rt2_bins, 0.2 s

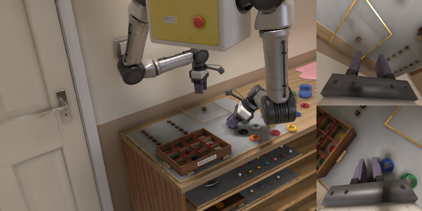R 246 29 62, -28 62 -73, 91 41 0, 18. L 329 234 150, 0 0 -100, -98 -21 0, 40. Base. Camera -1022 -697 864, 67 60 -43, 63 -77 -11

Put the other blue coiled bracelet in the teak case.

0 145 137 120 128 128 128 205 128 128 128 128 128 128 146 128 128 128
